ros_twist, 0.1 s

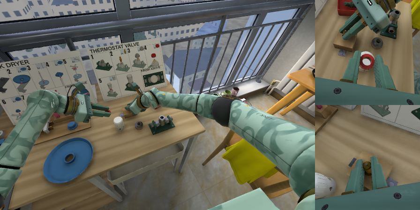R 657 -17 52, 53 54 -65, 72 -69 2, 14. L 574 78 140, 11 -76 -64, -99 -15 0, 25. Camera 149 -23 595, 64 -20 -74, -29 -96 0

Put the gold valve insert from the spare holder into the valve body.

right_twist: {linear: {x: 0.001, y: 0.000, z: 0.093}, angular: {x: 0.00, y: 0.00, z: 0.00}}
right_gripper: {position: 0.000}
left_twist: {linear: {x: 0.000, y: 0.000, z: 0.000}, angular: {x: 0.00, y: 0.00, z: 0.00}}
left_gripper: {position: 0.000}
